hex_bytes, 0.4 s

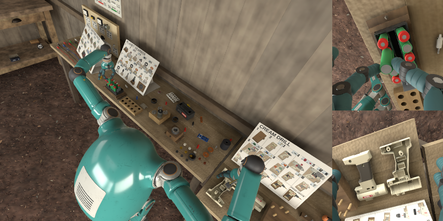R 399 852 338, 0 100 0, -52 0 86, 126, tips 0 -75 146, 12 74 147, -12 74 147. L -332 950 1192, 0 100 -2, 91 0 41, 41, tips 0 14 145, 12 -74 147, -12 -16 147. Base. Camera 1075, 8 73 68, 99 -11 0

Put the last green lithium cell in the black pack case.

8008008008008008000008008008008008008008008008008068038F3800800800C9C800800800800800800800800800800800800
